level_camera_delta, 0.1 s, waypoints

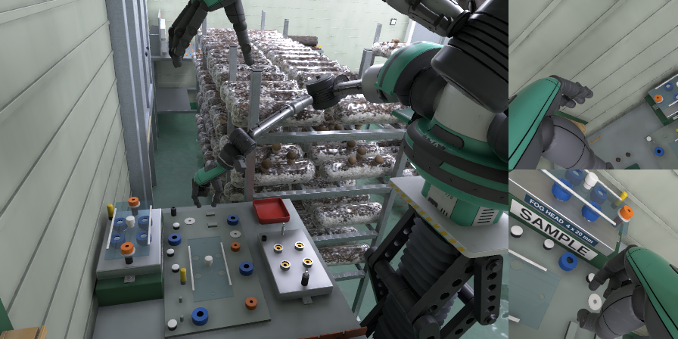R -107 596 848, 1 100 -2, -99 0 -16, 15, tips 15 26 124, 15 69 126, 6 43 74, -10 41 66, -21 39 60. L -58 115 577, 0 100 0, 98 0 22, 96, tips 15 12 123, 21 -106 124, 4 -106 125, -13 -107 122, -28 -104 102. Base. Camera 720, 3 48 87, 100 -6 0

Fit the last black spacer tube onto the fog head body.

R432500550500537500501t500500500i500500500m500500500r500500499l500500500 L500500500500500500500 B500500500
